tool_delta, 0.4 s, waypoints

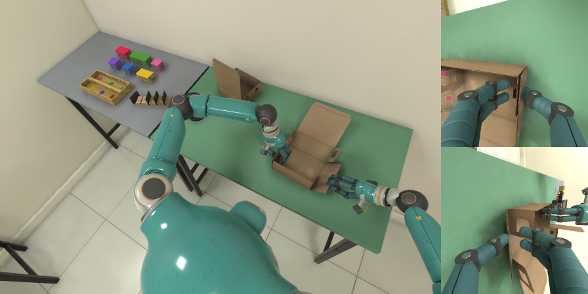R 303 852 340, -66 56 50, -44 -83 35, 16, tips 0 -17 145, 12 16 147, -12 16 147. L 128 858 470, 23 96 -18, -76 29 57, 15, tips 0 17 145, 12 -15 146, -12 -15 146. Base. Camera 1811, -11 84 53, 99 13 0

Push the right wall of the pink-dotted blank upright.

R501539533514500500500t500500501i500500500m500500500 L500500500500500500501t500500500i500500500m500500500 B500500500
